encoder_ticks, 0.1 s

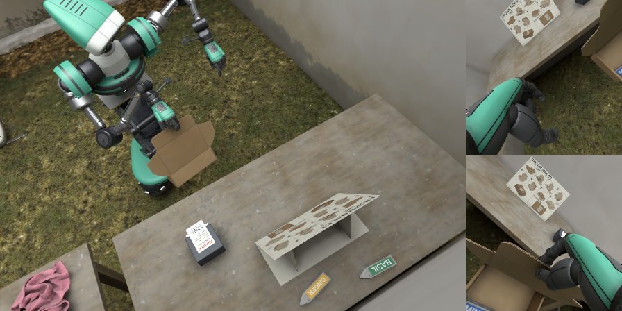R joints 59 8 -47 114 2 -108 50, 532 5 977, 24 -2 -97, 97 -6 24, 0, tips 17 39 124, 25 51 126, 8 51 125, -10 43 56, -22 42 50. L joints 63 110 -42 131 95 -56 19, 418 354 997, 0 1 -100, -98 18 0, 36, tips 15 -12 124, 15 -82 126, 7 -44 74, -10 -41 66, -21 -39 60. Torso joints 199. Base. Camera 1425 -276 2049, -46 28 -84, 67 73 -13
2718,2142,1512,3341,2071,821,2618,0,17,39,124,25,51,126,8,51,125,-10,43,56,-22,42,50,2759,3300,1567,3534,3126,1414,2264,36,15,-12,124,15,-82,126,7,-44,74,-10,-41,66,-21,-39,60,199,0,0,2048

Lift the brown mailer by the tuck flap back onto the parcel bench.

2817,2150,1507,3326,2157,777,2646,0,20,71,108,19,35,118,5,40,119,-10,43,56,-21,41,51,2761,3302,1567,3535,3128,1414,2264,36,15,-12,124,15,-82,126,7,-44,74,-10,-41,66,-21,-39,60,199,0,0,2048
